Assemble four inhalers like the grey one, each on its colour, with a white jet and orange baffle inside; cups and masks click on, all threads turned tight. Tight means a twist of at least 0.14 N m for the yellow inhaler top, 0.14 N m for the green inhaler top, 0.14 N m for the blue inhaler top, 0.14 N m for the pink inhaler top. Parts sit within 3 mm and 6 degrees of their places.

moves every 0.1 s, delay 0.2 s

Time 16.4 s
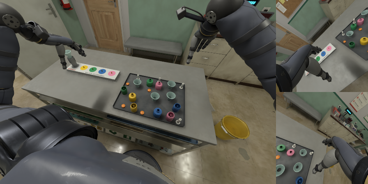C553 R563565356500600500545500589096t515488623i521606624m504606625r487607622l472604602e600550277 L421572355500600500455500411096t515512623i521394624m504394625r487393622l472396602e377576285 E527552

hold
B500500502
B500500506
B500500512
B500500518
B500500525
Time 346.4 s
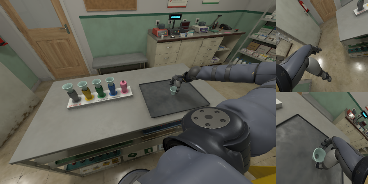C545 R562619383500600500477500597055t515506625i524575626m506577626r490540566l478539559e614540303 L355571204500600500565500424096t515512623i521394624m504394625r487393622l472396602e401577137 E459545

R450482505500497500500r500500497
R449483504500496500500r500500497l500500498
R449484504500496500500t500506500l500500498
R449485505500497500500r500501497
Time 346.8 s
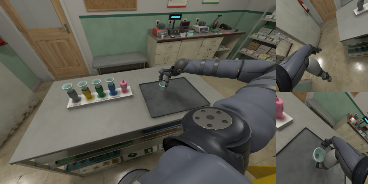C545 R541611385500600500472500596053t515508625i524575625m506576625r490540563l479539557e609546314 L355571204500600500565500424096t515512623i521394624m504394625r487393622l472396602e401577137 E459545

R449485506500497500500l500501498
R448486505500496500500
R448487504500496500500
R448488505500497500500
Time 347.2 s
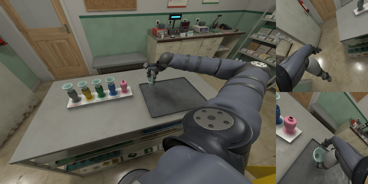C545 R519604387500600500467500595053t515508625i523575625m506576625r490541560l478540554e597555329 L355571204500600500565500424096t515512623i521394624m504394625r487393622l472396602e401577137 E459545

R448488505501497500500
R447490505501497500500e457510526
R448491505500497501500
R451493504500497501500
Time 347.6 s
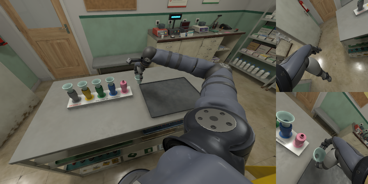C545 R496599389500600500463500593053t515508625i523575625m506576625r490541560l478540554e579562341 L355571204500600500565500424096t515512623i521394624m504394625r487393622l472396602e401577137 E459545

R457496503500497500500
R470500502
R483503502501499500500
R492503501
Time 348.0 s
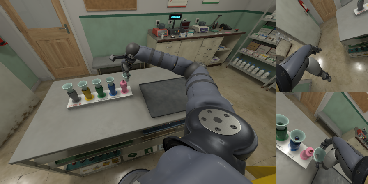C545 R476597391500600499459501591053t515508625i523575625m506576625r490541560l478540554e563564348 L355571204500600500565500424096t515512623i521394624m504394625r487393622l472396602e402577137 E459545

R497502500500499501500
R499501500
hold
hold
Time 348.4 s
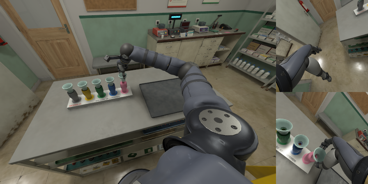C545 R473598392500600500458500591053t515508625i523575625m506576625r490541560l478540554e561565348 L355571204500600500565500424096t515512623i521394624m504394625r487393622l472396602e401577137 E459545

hold
hold
R499502501499500501500
R499503502499500503500
R499504502
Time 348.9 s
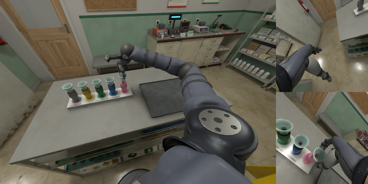C545 R473598392498600499458500591053t515508625i523575625m506576625r490541560l478540554e561565348 L355571204500600500565500424096t515512623i521394624m504394625r487393622l472396602e401577137 E459545

R500505501
R500506500
R500507500
R500507500
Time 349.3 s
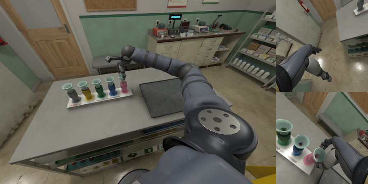C545 R472600392497600499458500591053t515508625i523575625m506576625r490541560l478540554e561566348 L355571204500600500565500424096t515512623i521394624m504394625r487393622l472396602e401577137 E459545

R501506500
R501504500
R500503500t499506500i500497500r500501499
hold
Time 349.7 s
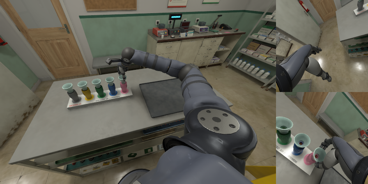C545 R473602392497600499458499591052t515508625i523575625m506576625r490541560l478540554e562567348 L355571204500600500565500424096t515512623i521394624m504394625r487393622l472396602e401577137 E459545

hold
hold
R500501500t500503500i500499500m500498500
Rt501500500i500501500m500500501
R500500500t500498500i500502500m500502500
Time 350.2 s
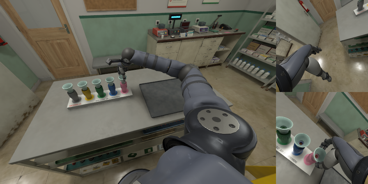C545 R472603392497600499458500591055t514507625i524576626m506577625r490542559l478540554e562567348 L355571204500600500565500424096t515512623i521394624m504394625r487393622l472396602e401577137 E459545

R500499500t500497500i500503500m500503500
R502493497500500498500t500496500i500504500m500504499
R504488493501500497500t500492500i500512500m500512500r500500502l500500502
R507487485t501491500i500515500m500515500r500498503l501499503
R510490479t501495500r500498504l501498503
R512497477t501500500r500498503l501499503
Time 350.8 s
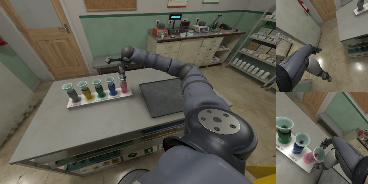C545 R475598388499600500458500591077t515498625i524590626m507590625r490541561l479540556e563566348 L355571204500600500565500424096t515512623i521394624m504394625r487393622l472396602e402577137 E459545

R511505479r500500502l500500502
R506513487t500502500r500500502l500500502
R501518496r500500502
R499520500r500500502l500500501
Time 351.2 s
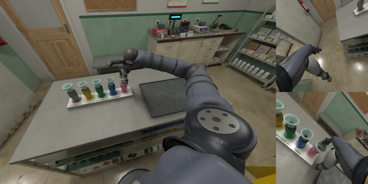C545 R478601381499600500458500591078t515500625i524593626m507593625r490540564l479539558e568566346 L355571204500600500565500424096t515512623i521394624m504394625r487393622l472396602e401577137 E459545

R500518501e501502499
R500517500
R501516500
R501520499i501501500
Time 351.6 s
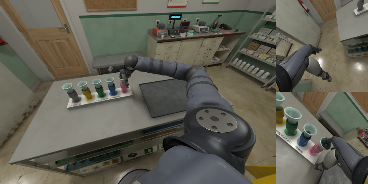C545 R478608381499600501458499591078t515500625i522593625m507594625r490540566l479539559e569568346 L355571204500600500565500424096t515512623i521394624m504394625r487393622l472396602e401577137 E459545

R500523500i502501500m498500501
R500525500
R501526500i503501500m498499502
Ri504501500
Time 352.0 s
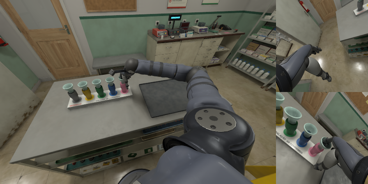C545 R477609383496600505458493591079t515500625i521593625m507594624r490540566l479539559e569569347 L355572205500600501565500424096t515512623i521394624m504394625r487393622l472396602e401577139 E459545

R500524502m498499503
R500519502i505501500m498498503
R501512501
R500499501i506501501
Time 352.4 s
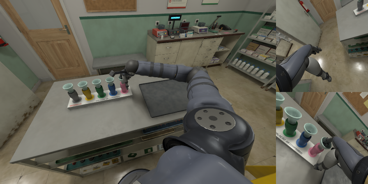C545 R477609383496600506458493591078t515500625i522593625m507594624r490540566l479539559e570569346 L355572205500600501565500424096t515512623i521394624m504394625r487393622l472396602e401577139 E459545

R500487501m497499504
R500478501
R499474500i502501500m499500501
R498479504i498500500m501500498
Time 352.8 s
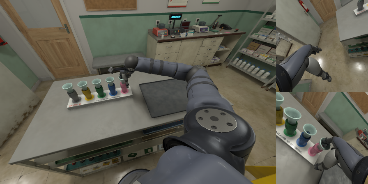C545 R478604381499600501458499591079t515500625i527594626m505593628r490540566l479539559e569567345 L355571204500600500565500424096t515512623i521394624m504394625r487393622l472396602e402577136 E459545

R495487512i497500500 L500500500
R491495521m501501498
R489501525e485498505
R491505519
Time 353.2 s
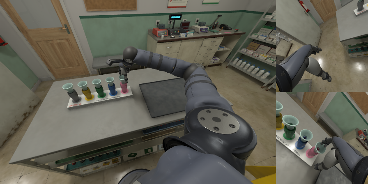C545 R475598387500600500458500591079t515500625i525594626m506593626r490540566l479539559e565566347 L355571204500600500565500424096t515512623i521394624m504394625r487393622l472396602e401577137 E459545

R495506510
R498504503 L501500498
hold
hold
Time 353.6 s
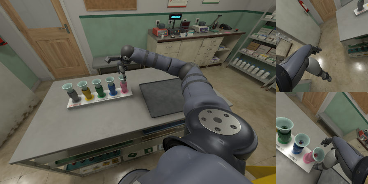C545 R473600391500600500458500591079t515500625i524594626m506594625r490540566l479539559e561566348 L355571204500600500565500424096t515512623i521394624m504394625r487393622l472396602e401577137 E459545

hold
R500504500t500503500i499498500m500496500
R500508500t500504500m500495500
R500509500t500504500i499497500
R500507500t500504500i500497500m500495500
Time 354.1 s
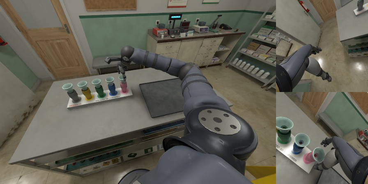C545 R473601391500600500458500591076t515501625i524593626m506592625r490540566l479539559e561566348 L355571204500600500565500424096t515512623i521394624m504394625r487393622l472396602e401577137 E459545

Rt500504500m501495500
R500501500t500504500i500497500m501495500
Rt500504500m500495500
Rt500504500i500497500m500495500
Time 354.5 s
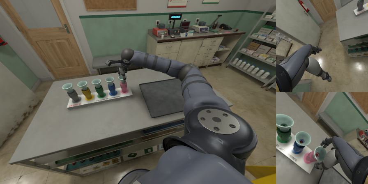C545 R473603391500600500458500591066t515507625i524590626m507585625r490540566l479539559e561567348 L355571204500600500565500424096t515512623i521394624m504394625r487393622l472396602e401577137 E459545

Rt500504500m500495500
Rt500504500i500498500m500495500
R500499500t500504500i500497500m500495500
R500498500t500504500m500500499
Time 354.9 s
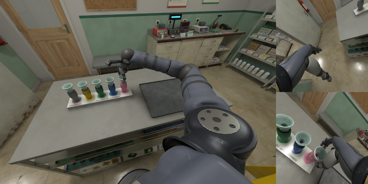C545 R473603391500600500458500591057t515511625i524587626m506580626r490540566l479539559e561567348 L355571204500600500565500424096t515512623i521394624m504394625r487393622l472396602e401577137 E459545

R500497500t500499500i500497500
Ri500497500
Ri500496500
R500499499m500500501
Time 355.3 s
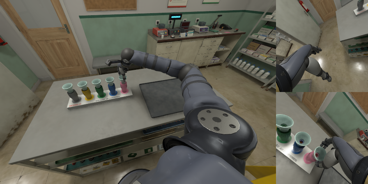C545 R473602391500600500458500591056t515511625i523583626m506581625r490540566l479539559e561567348 L355571204500600500565500424096t515512623i521394624m504394625r487393622l472396602e401577137 E459545

Ri500496500
Ri500495500
Rt500501500i500500499m500499500
R500498500t500505499i500498499m500497499r500501499l500500499
Rt500506499r500500497l501500498
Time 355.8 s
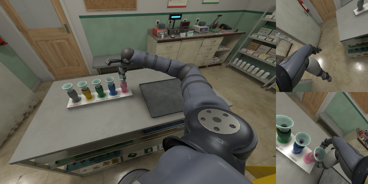C545 R473602391500600500458500591055t515510625i524580626m506581626r490540566l479539559e561567348 L355571204500600500565500424096t515512623i521394624m504394625r487393622l472396602e401577137 E459545

R500498500t500506500i500497500m500496499l501500497
Rt500506500i500496500r500500497
Rr500500497l500500498
Rl500501498
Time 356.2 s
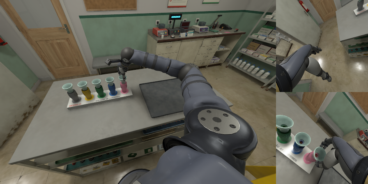C545 R473602391500600500458500591053t515512624i524580625m506580625r490540563l479539557e561567348 L355571204500600500565500424096t515512623i521394624m504394625r487393622l472396602e401577137 E459545

Rt500505500i500498500
R500499499t500502500i500499500m500499500r500500501l500500501
R501501499t500499500i500501500m500501500
Rt500498500i500502500m500502500
R500498499t500496500i500504500m500504500
R501488497t500495500i500505500m500505500
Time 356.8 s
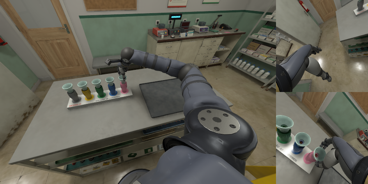C545 R473602391499600500458500591055t516511625i524581625m506581626r490540562l479539556e561567348 L355571204500600500565500424096t515512623i521394624m504394625r487393622l472396602e401577137 E459545

R501477492t500489500i500512500m500512500r500500502l500500502
R504471479t500486500i500516500m500516500
R507468465
R509470456r500500502l500500502
